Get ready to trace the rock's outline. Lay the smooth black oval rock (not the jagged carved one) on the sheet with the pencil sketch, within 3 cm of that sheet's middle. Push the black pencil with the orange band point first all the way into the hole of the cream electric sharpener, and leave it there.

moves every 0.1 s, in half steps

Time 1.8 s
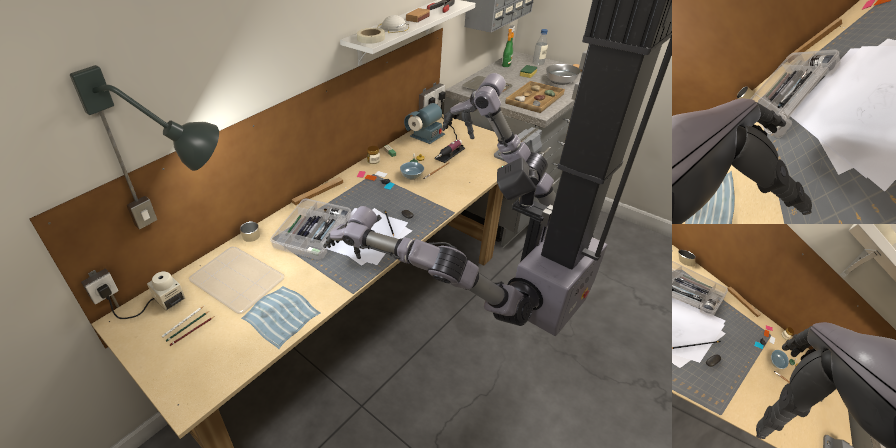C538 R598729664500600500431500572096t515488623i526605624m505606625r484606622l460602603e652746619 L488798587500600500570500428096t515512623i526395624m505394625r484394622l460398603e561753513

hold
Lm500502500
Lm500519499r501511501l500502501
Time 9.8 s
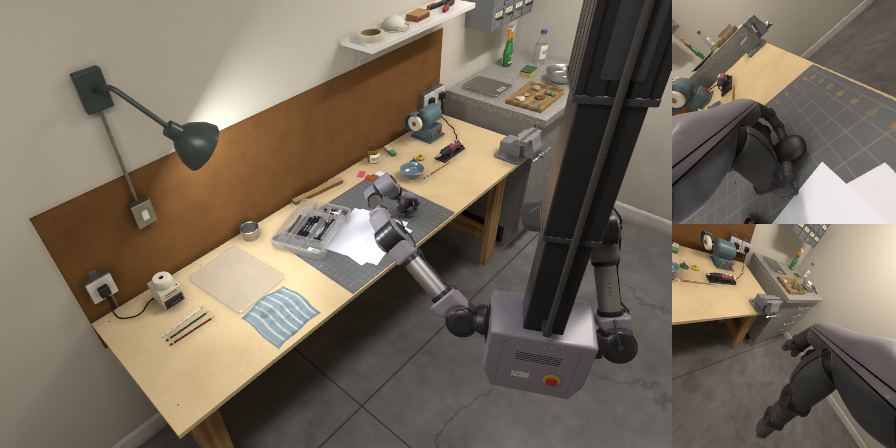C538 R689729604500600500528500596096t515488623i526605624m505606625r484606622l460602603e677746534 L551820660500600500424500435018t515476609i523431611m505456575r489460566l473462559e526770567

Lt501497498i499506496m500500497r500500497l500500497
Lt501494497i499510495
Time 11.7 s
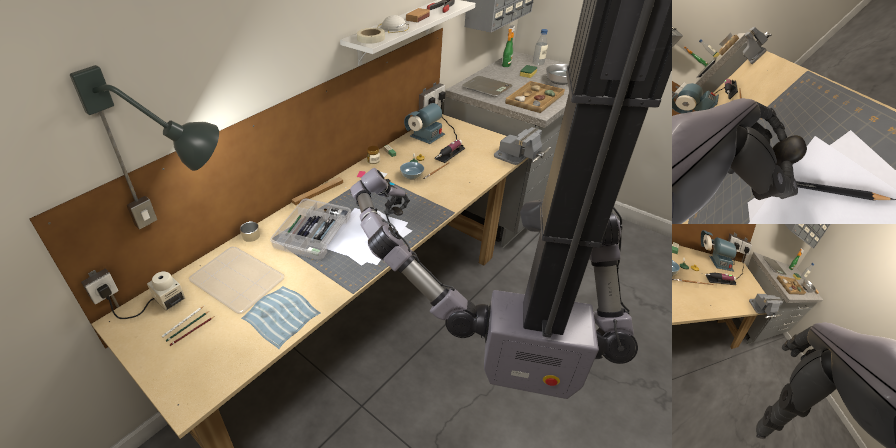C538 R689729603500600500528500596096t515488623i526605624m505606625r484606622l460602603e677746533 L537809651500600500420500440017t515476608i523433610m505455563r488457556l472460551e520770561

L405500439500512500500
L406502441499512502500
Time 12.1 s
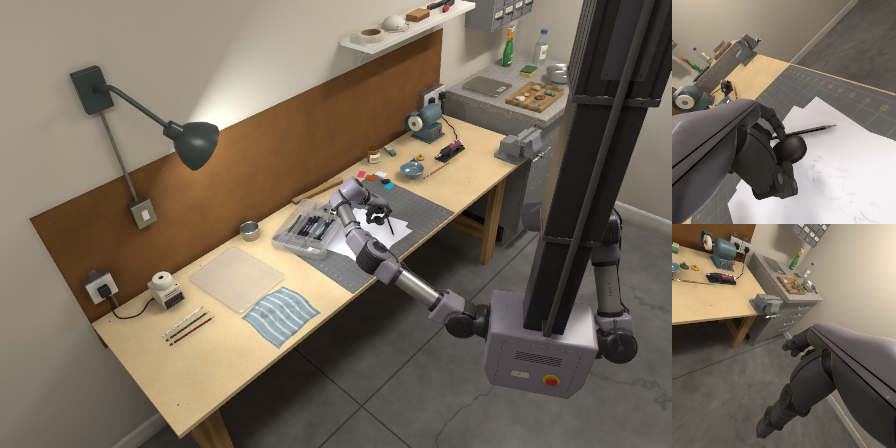C538 R689729603500600500528500596096t515488623i526605624m505606625r484606622l460602603e677746533 L518810639500600501415500447017t515476608i523433610m505455563r488457556l472460551e510779553

L437528459
L454536471499504502500
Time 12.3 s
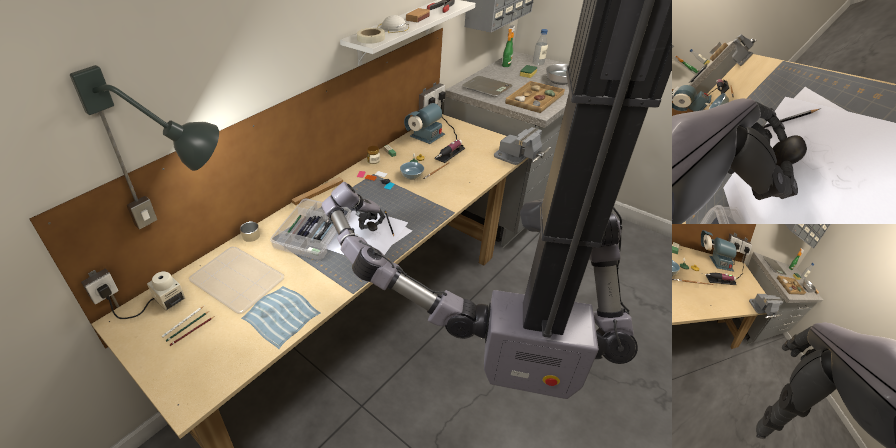C538 R689729603500600500528500596096t515488623i526605624m505606625r484606622l460602603e677746534 L512814635500600501414500449017t515476608i523433610m505455563r488457556l472460551e506783551

L473536482
L487532491
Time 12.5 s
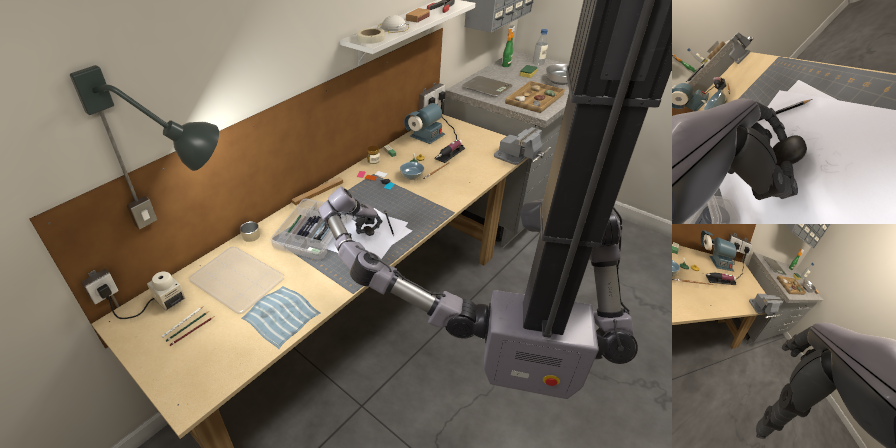C538 R689729603500600500528500596096t515488623i526605624m505606625r484606622l460602603e677746533 L509818633500600501414500449017t515476608i523433610m505455563r488457556l472460551e504787549

L495520496
L498510499
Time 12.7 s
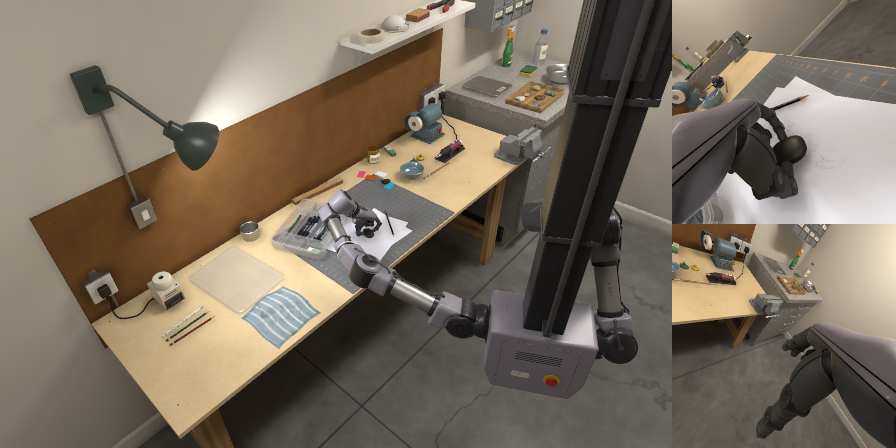C538 R689729603500600500528500596096t515488623i526605624m505606625r484606622l460602603e677746533 L509820633499600500414500449017t515476608i523433610m505455563r488457556l472460551e503789549

L500504500500502500500
hold
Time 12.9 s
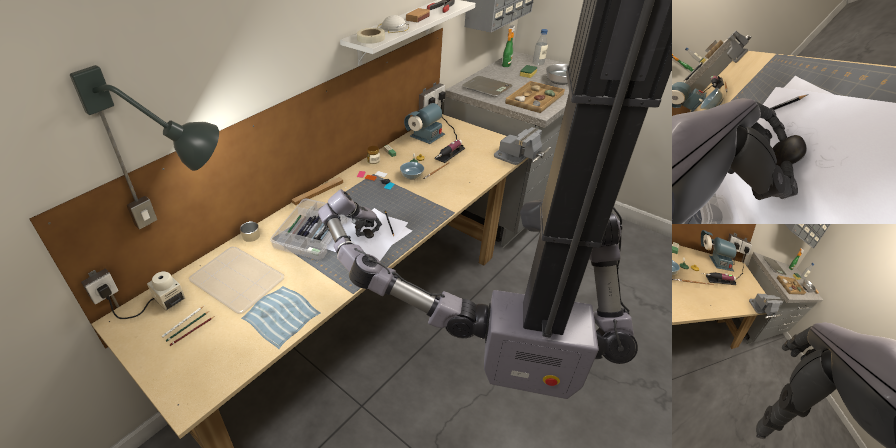C538 R689729603500600500528500596096t515488623i526605624m505606625r484606622l460602603e677746533 L509820633500600500414500450017t515476608i523433610m505455563r488457556l472460551e503789548

hold
Lt502492497i499509496
Lt501497499i500504499
Lt500501500i500500501
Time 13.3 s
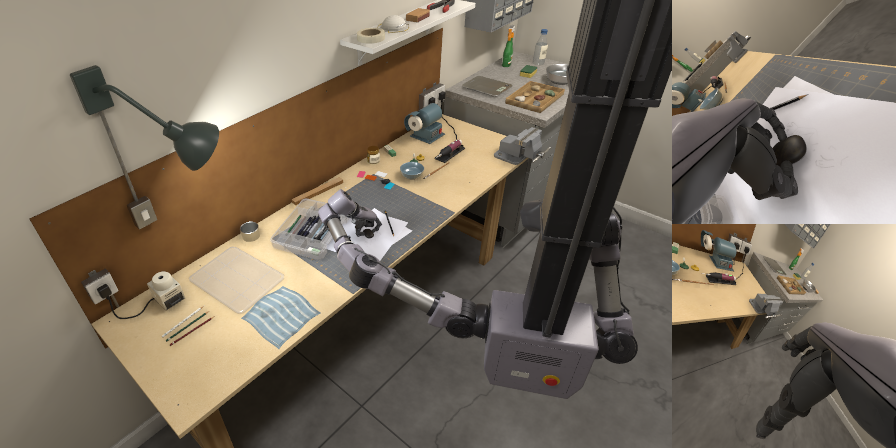C538 R689729603500600500528500596096t515488623i526605624m505606625r484606622l460602603e677746534 L509820633500600500413500450017t515476608i523433610m505455563r488457556l472460551e503789549

Li500499500
Lt500501500
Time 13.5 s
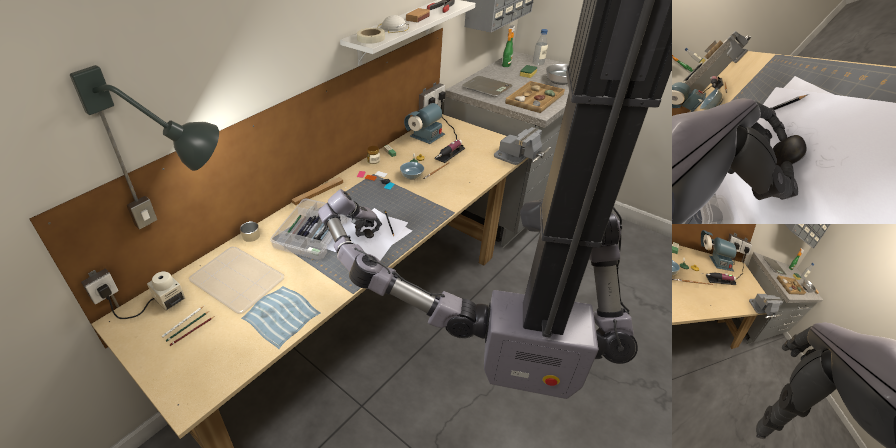C538 R689729604500600500528500596096t515488623i526605624m505606625r484606622l460602603e677746534 L509820633500600500413500450019t515477609i523432611m505455563r488457556l472460551e503789549

Lt500501500i500499499
Lt500503500i500498500
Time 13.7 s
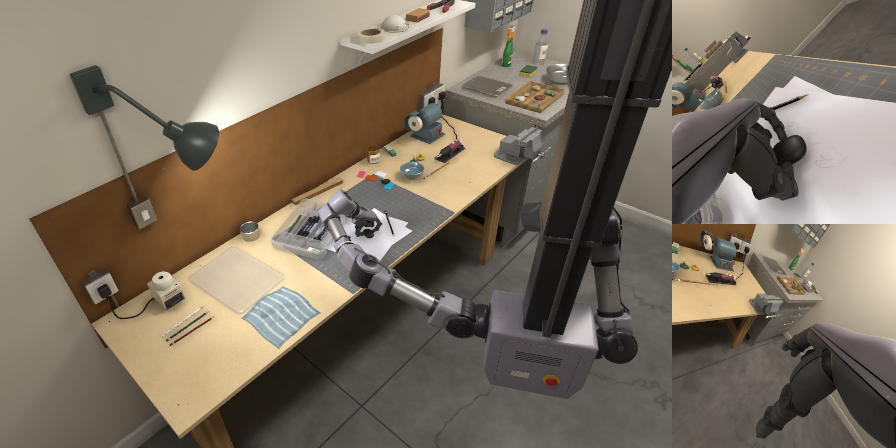C538 R689729603500600500528500596096t515488623i526605624m505606625r484606622l460602603e677746534 L509820633500600500413500450019t515478609i523432610m505455563r488457556l472460551e503789549

Lt500507501i501493500m500501502r500501502l500501502
Lt501507501m500501506r500501505l500501504
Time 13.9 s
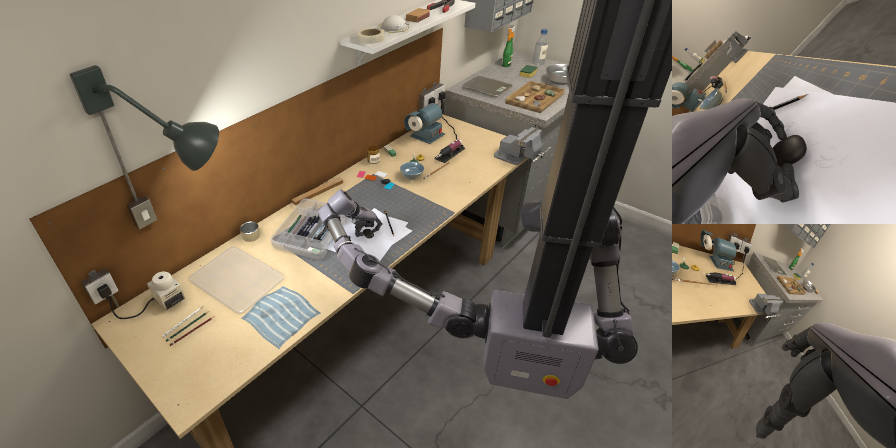C538 R689729603500600500528500596096t515488623i526605624m505606625r484606622l460602603e677746534 L509820633500600500413500450022t515479609i523430610m505455563r488457556l472460551e503789549

Lt501502500m500502507r500503506l500501505
Lt501498499i500499499m500501507r500502506l500501505
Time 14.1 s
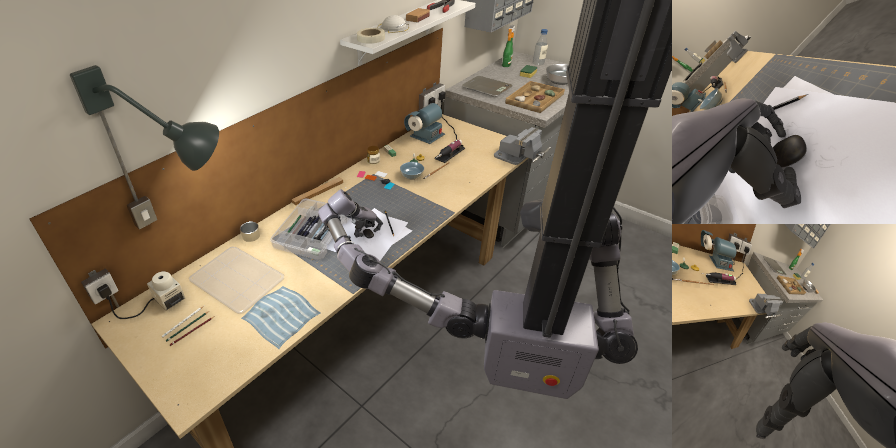C538 R689729603500600500528500596096t515488623i526605624m505606625r484606622l460602603e677746534 L509820633500600500413500450029t515485609i523425610m505457568r488459560l473461554e503789549

L500492500m500500506r500501505l500501504
L500482500i500501500m500499504l500501503
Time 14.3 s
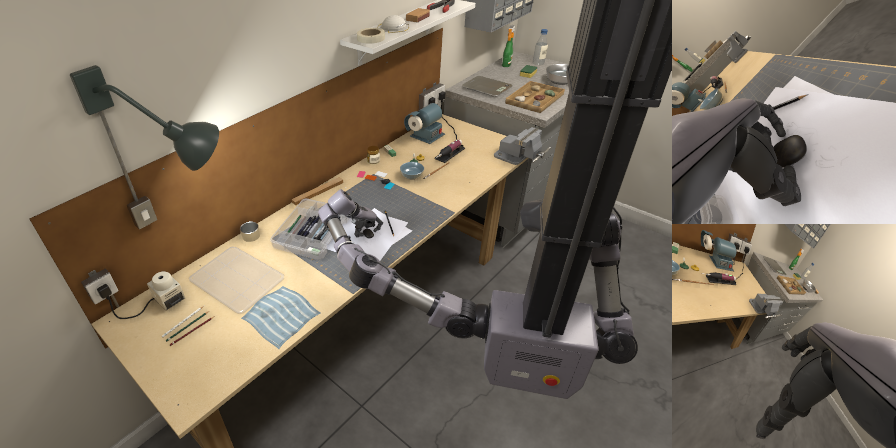C538 R689729603500600500528500596096t515488623i526605624m505606625r484606622l460602603e677746534 L509820633500600500413500450026t516482609i523425609m505457572r489460564l473462557e503789549

L506470505l500500502
L514462512500502500500t500498500r500500501
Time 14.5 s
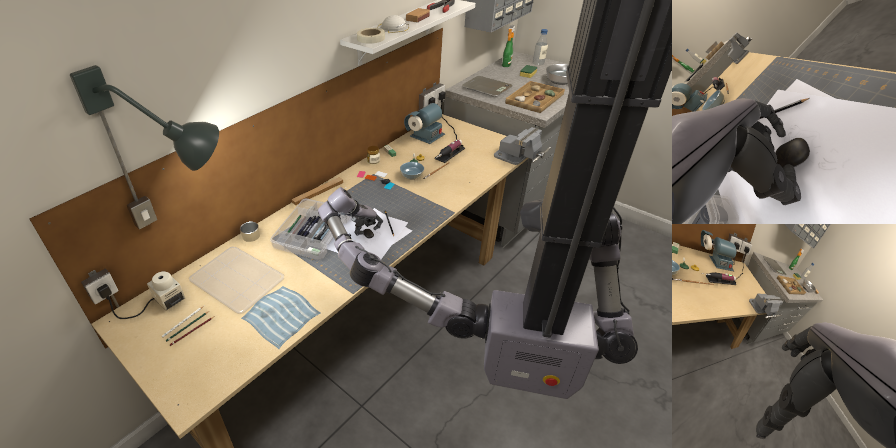C538 R689729603500600500528500596096t515488623i526605624m505606625r484606622l460602603e677746534 L510816633500600500413500450026t516482608i523425610m505457574r489460565l473462559e504786549

L529464525500506500500t500495500i500504500l500500501
L546472539500508500500t500495500i500505500
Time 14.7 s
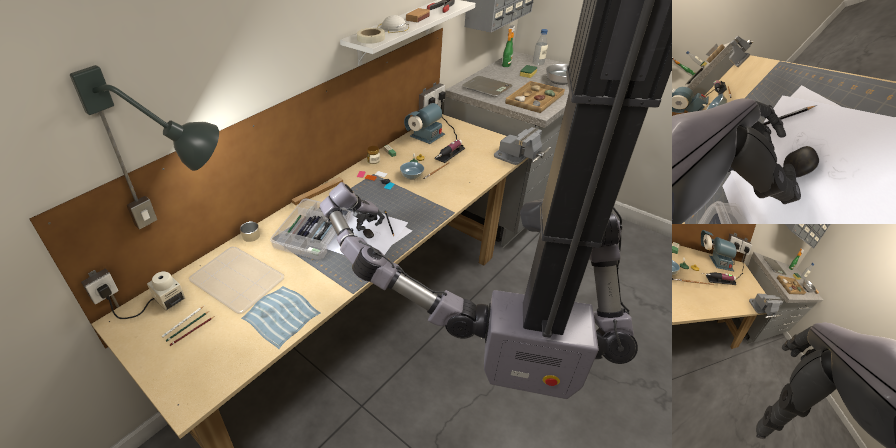C538 R689729603500600500528500596096t515488623i526605624m505606625r484606622l460602603e677746533 L512812635500600500412500452024t516480608i523426610m505456574r489460566l473462559e507782552

L562488553498512499500t500496500i500505500
L574500561498514499500i500505500
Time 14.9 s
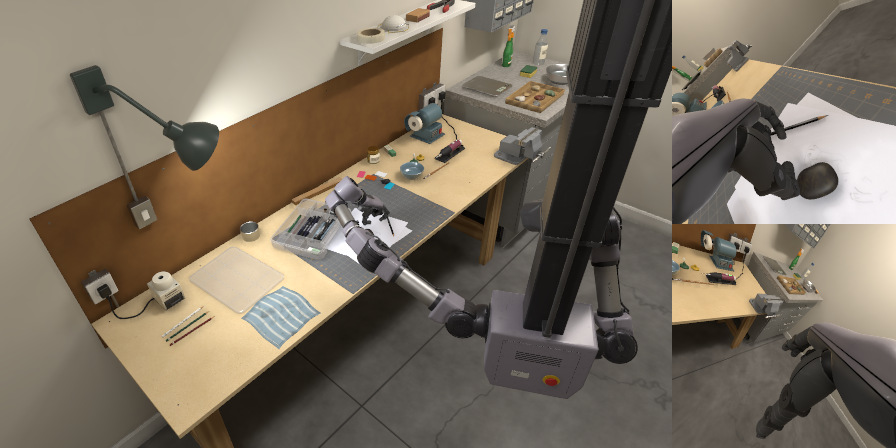C538 R689729603500600500528500596096t515488623i526605624m505606625r484606622l460602603e677746534 L518811640500600500410500455019t516477608i523430610m505456574r489460566l473462559e513778558

L568512556500514500500t500498500i500505500
L556520545501510498500
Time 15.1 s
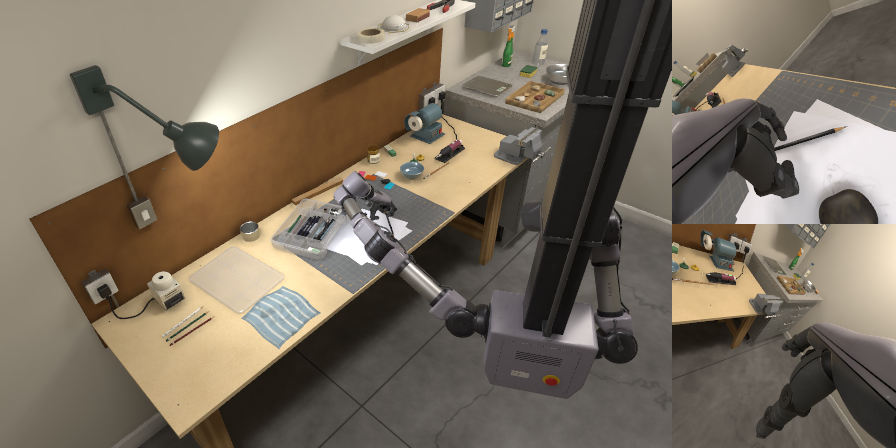C538 R689729604500600500528500596096t515488623i526605624m505606625r484606622l460602603e677746534 L526812647500600499408499460016t516476608i523433610m505456574r489460566l473462560e519776565

L535526530501506498500t500498500
L520530517t500497500i500501500
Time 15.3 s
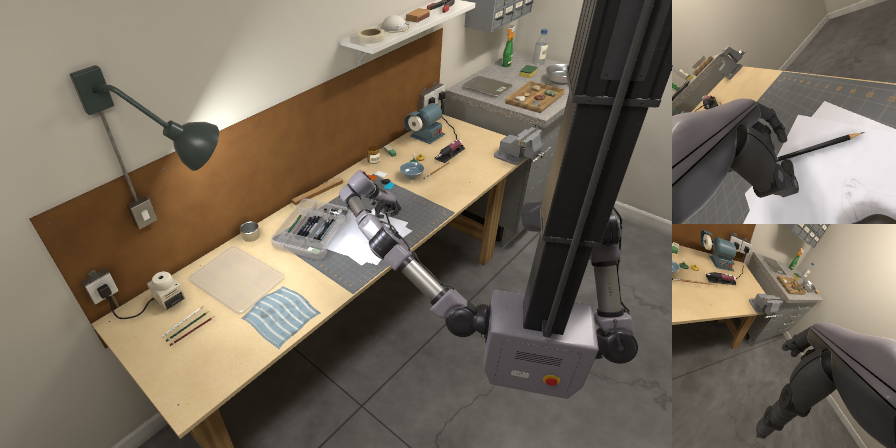C538 R689729604500600500528500596096t515488623i526605624m505606625r484606622l460602603e677746534 L530814650500600499407500463014t516475608i523435610m505456574r489460566l473462560e522777568

L508526507500502500500
L502518501t500500499i500502499
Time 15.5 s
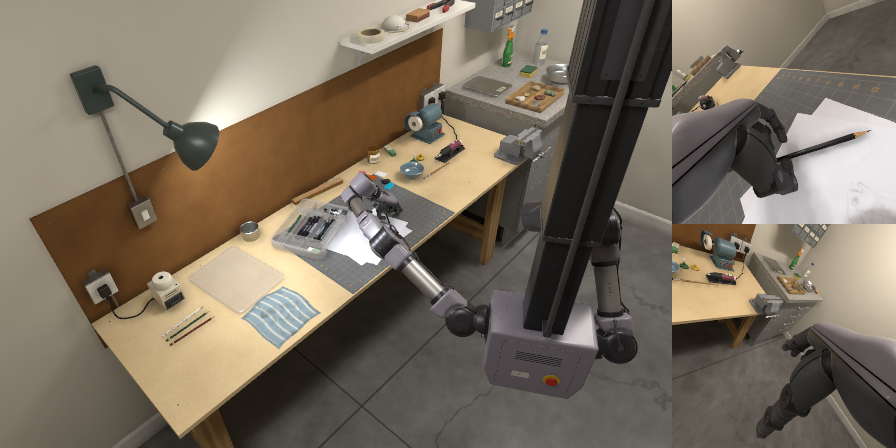C538 R689729603500600500528500596096t515488623i526605624m505606625r484606622l460602603e677746534 L532817651500600499407500463012t516473609i523435610m505456574r489460566l473462560e522777569

Lt500501500i500501500
Lt499500500
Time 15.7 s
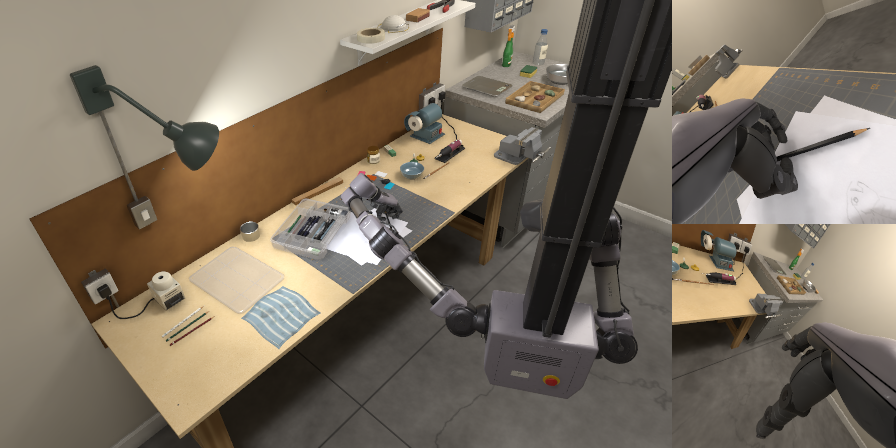C538 R689729603500600500528500596096t515488623i526605624m505606625r484606622l460602603e677746533 L532818651500600499407500463012t516473608i522436609m505456574r489460566l473462560e522778569

L500500500t500496499i500504499m500500499r500500499l500500499
Lt500498500i500499500m500500501r500500501l500500501
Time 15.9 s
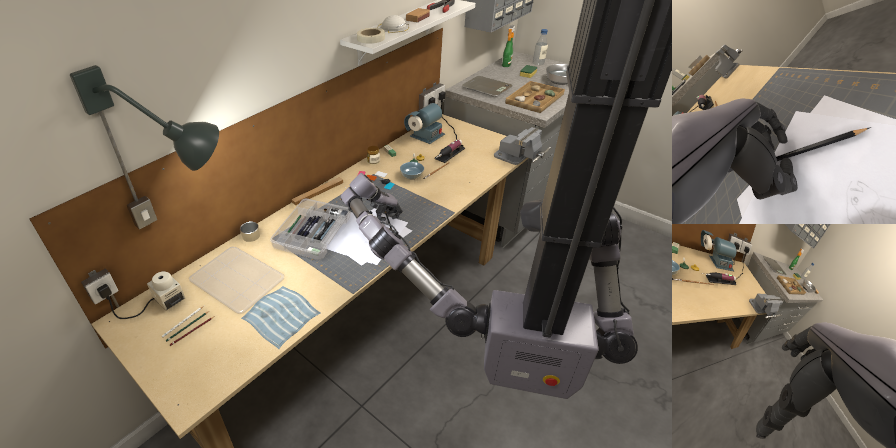C538 R689729603500600500528500596096t515488623i526605624m505606625r484606622l460602603e677746534 L532818651500600499407500463012t516473608i522436610m505456574r489460566l473462560e522778569

Ll500500501
L500502500503498500500m500500501r500500501l500500501
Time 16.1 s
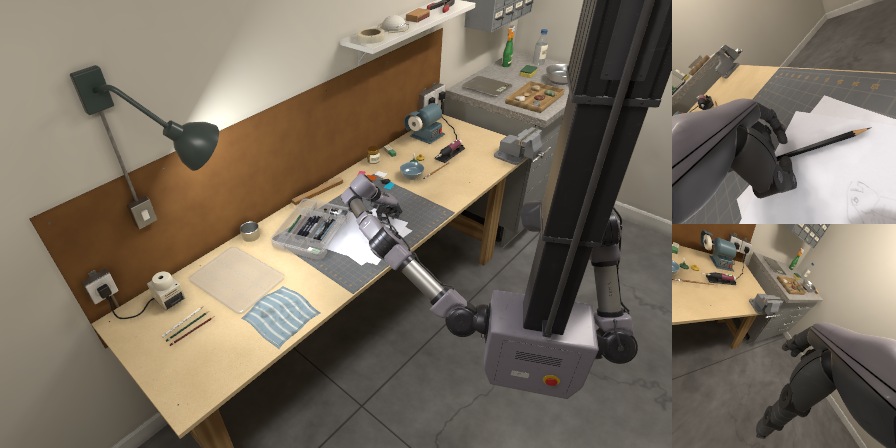C538 R689729603500600500528500596096t515488623i526605624m505606625r484606622l460602603e677746534 L532818651500600499407500463010t516471608i522436609m505457574r489460566l473462560e522778569

L500506497
L500508497l500500499
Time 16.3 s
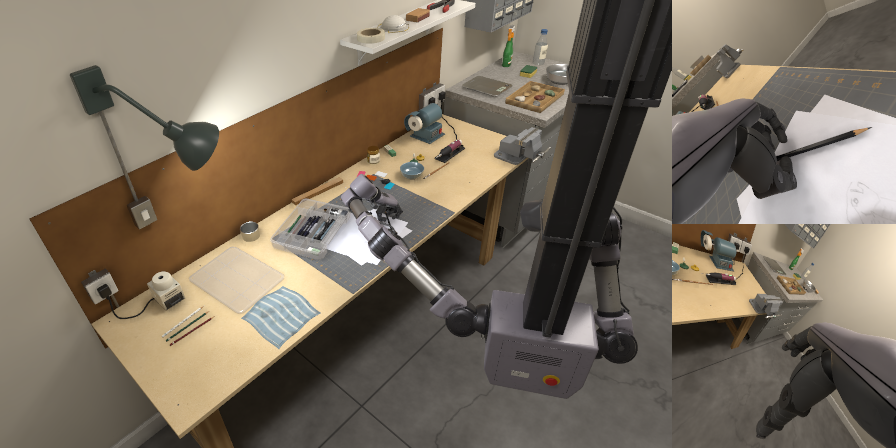C538 R689729604500600500528500596096t515488623i526605624m505606625r484606622l460602603e677746534 L532819651500600501407500463011t516471608i522435609m505456575r489460567l473462560e520778567

L500510500
L502510501
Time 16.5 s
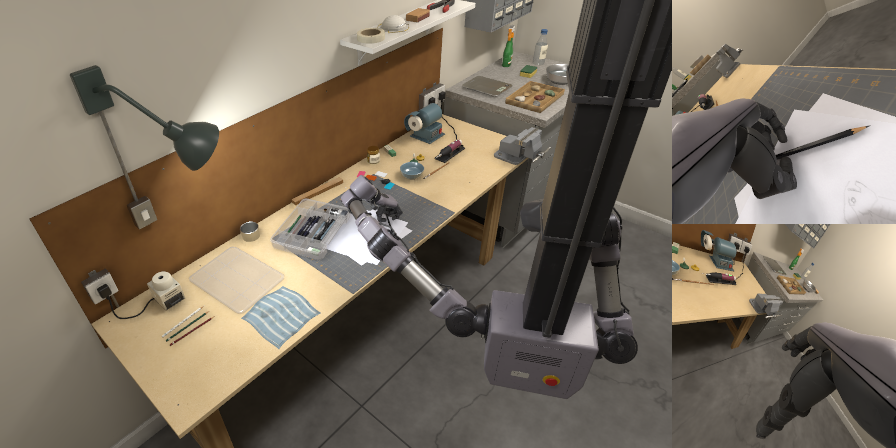C538 R689729603500600500528500596096t515488623i526605624m505606625r484606622l460602603e677746534 L532820651500600501407500463011t516472608i522435609m505456575r489460567l473462560e520778567

L500512500
L500512500
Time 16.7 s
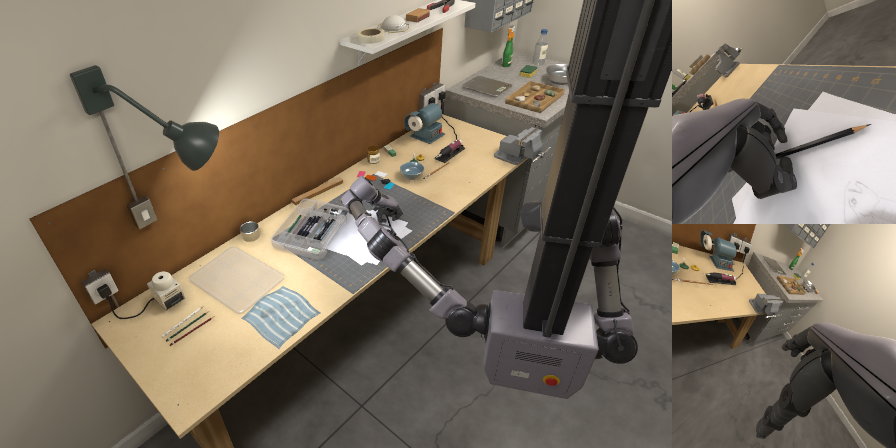C538 R689729604500600500528500596096t515488623i526605624m505606625r484606622l460602603e677746534 L532821651500600501407500463011t516472608i522435609m505456575r489460567l473462559e520778567

L500510500
L500500500
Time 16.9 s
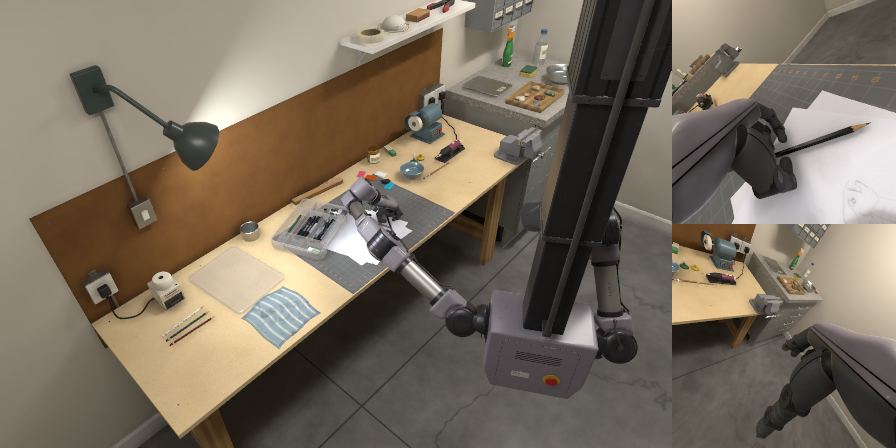C538 R689729604500600500528500596096t515488623i526605624m505606625r484606622l460602603e677746534 L532821651500600501407501463011t516472608i523435609m505456575r489460567l473462559e520778567

hold
hold
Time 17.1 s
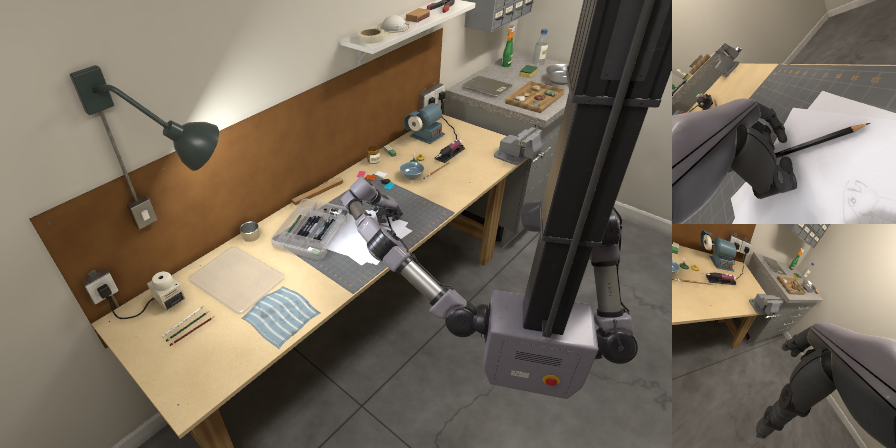C538 R689729603500600500528500596096t515488623i526605624m505606625r484606622l460602603e677746534 L532821651500600500407500463011t516472608i523435609m505456575r489460567l473462559e520778567

hold
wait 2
L500498500
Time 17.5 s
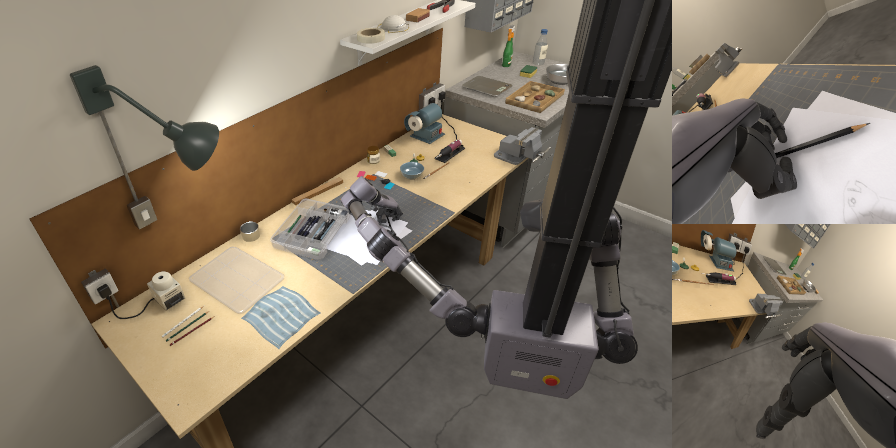C538 R689729603500600500528500596096t515488623i526605624m505606625r484606622l460602603e677746534 L532821651500600501407500463011t516471608i523435609m505456575r489460567l473462559e520778567

Lt500499500i500501500
L500498500t500495500i500505500
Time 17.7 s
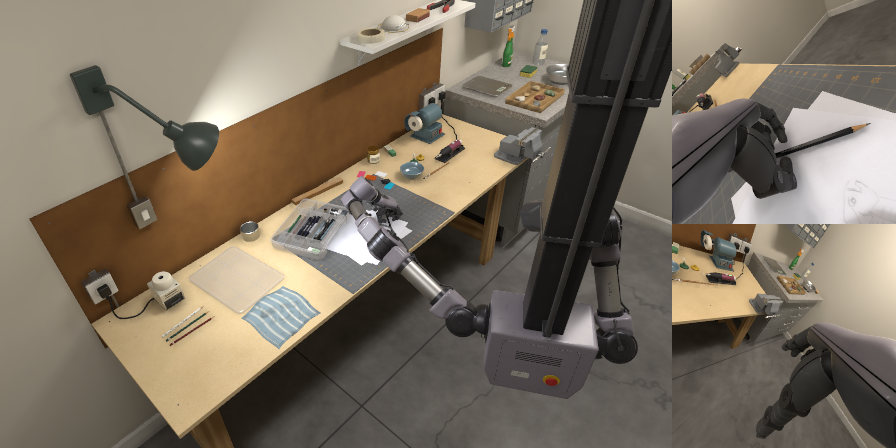C538 R689729603500600500528500596096t515488623i526605624m505606625r484606622l460602603e677746534 L532821651500600501407500463010t516471608i522436609m505456575r489460567l473462559e520778567

hold
Li500505500
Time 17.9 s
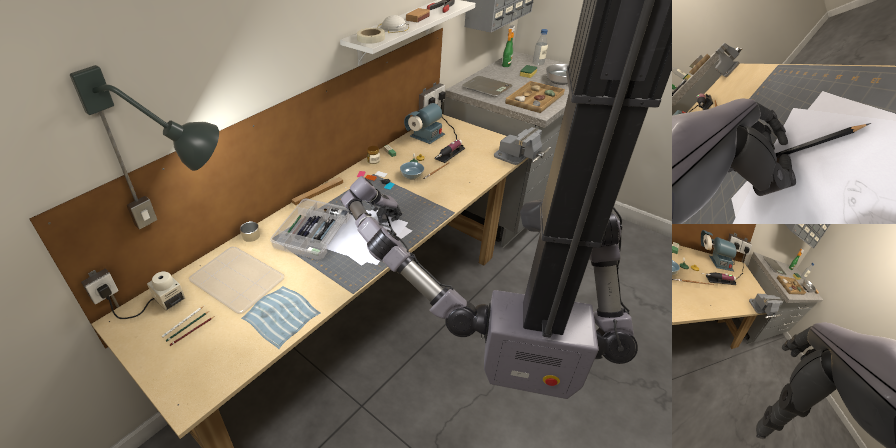C538 R689729603500600500528500596096t515488623i526605624m505606625r484606622l460602603e677746534 L532821651500600501407500463004t516467608i522440609m505456575r489460567l473462559e520778567

Li500505500
Lt500498500i500505500
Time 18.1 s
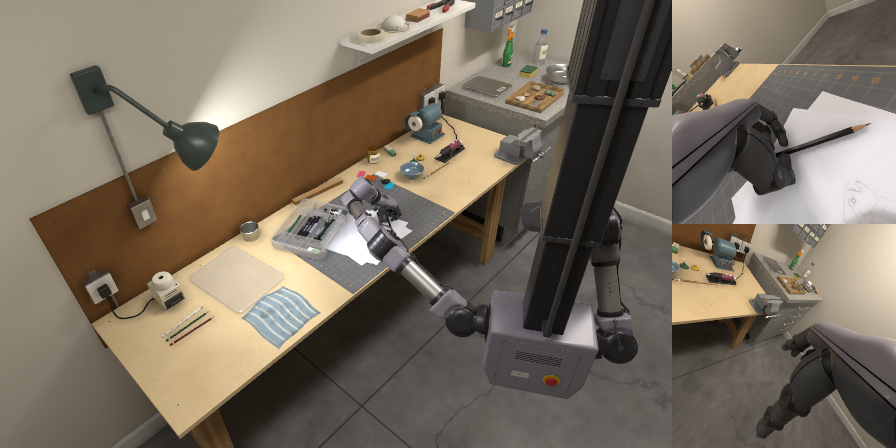C538 R689729603500600500528500596096t515488623i526605624m505606625r484606622l460602603e677746534 L532821651500600501407500463003t516467608i522441609m505456575r489460567l473462559e520778567

Li500505500
Lt500497500i500505500
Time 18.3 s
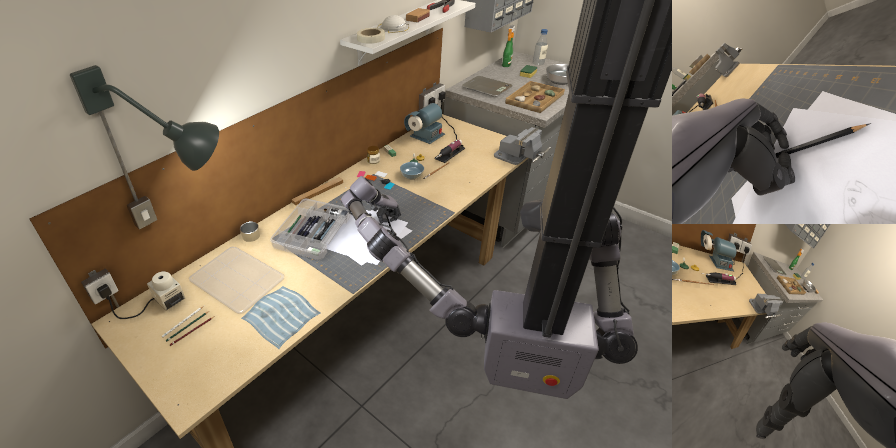C538 R689729603500600500528500596096t515488623i526605624m505606625r484606622l460602603e677746534 L532821651500600501407500463000t516465608i522445610m505456575r489460567l473462559e520778567

Lt500496500i500505500
Lt500496500i500504500
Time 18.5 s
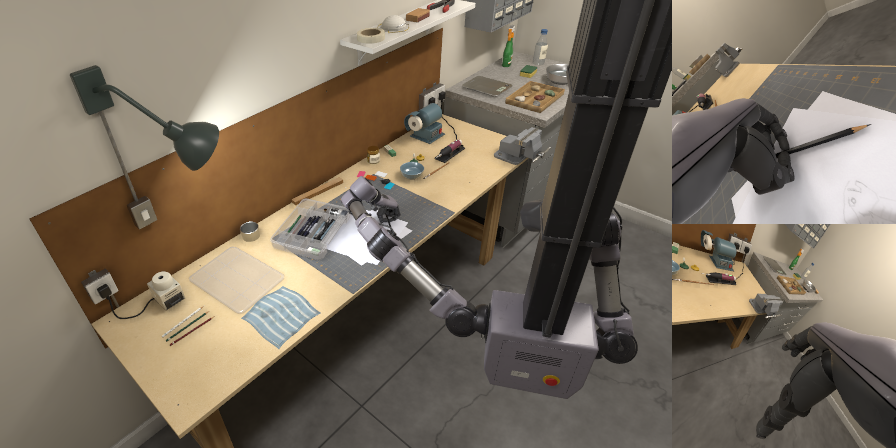C538 R689729603500600500528500596096t515488623i526605624m505606625r484606622l460602603e677746534 L532821651500600501407500463000t516464609i521448610m505456575r489460567l473462559e520778567

Lt500500499i500501500
Lt500498498i500503497m500500499r500500499
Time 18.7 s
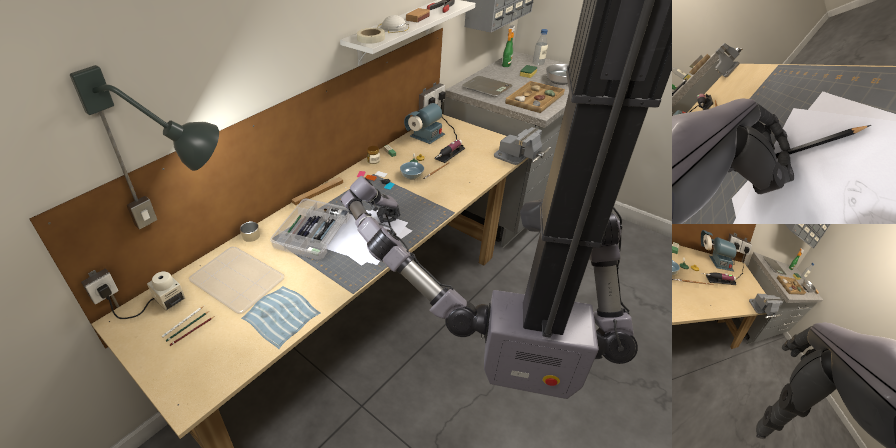C538 R689729603500600500528500596096t515488623i526605624m505606625r484606622l460602603e677746534 L532821651500600501407500463000t516464608i521448610m505456575r489460567l473462559e520778567

Lt501496497i500505496m500500497r500500497l500500498
hold
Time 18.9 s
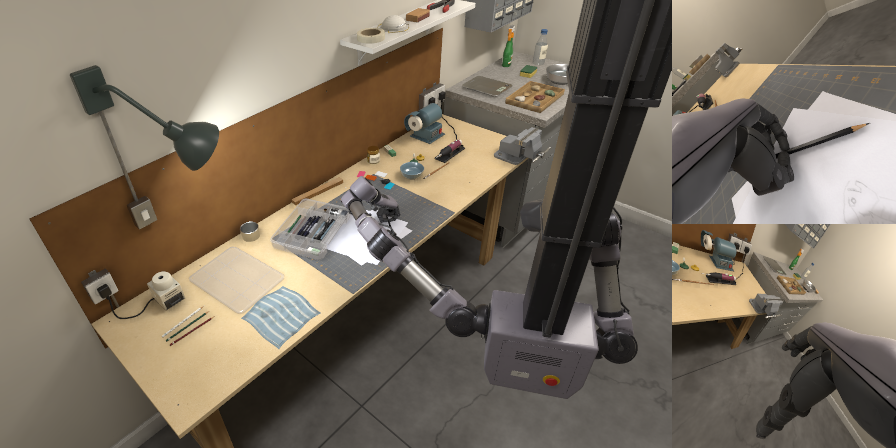C538 R689729603500600500528500596096t515488623i526605624m505606625r484606622l460602603e677746534 L532821651500600501407500463000t516464608i521448609m505456573r489460565l473462558e520778567

Lt501494498i500506497m500500497r500500497l500500497
Lt501493497m500500497r500500497
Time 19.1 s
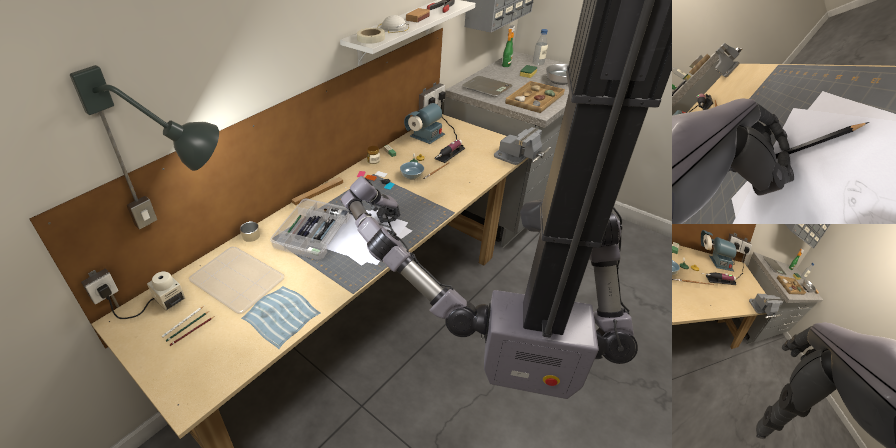C538 R689729603500600500528500596096t515488623i526605624m505606625r484606622l460602603e677746534 L532821651500600501407500463000t516464608i521448610m505456571r489460563l473462557e520778567

L500498500i500507496m500500497r500500497l500500498
L500494500t501492497i499508495m500500497r500500497l500500498
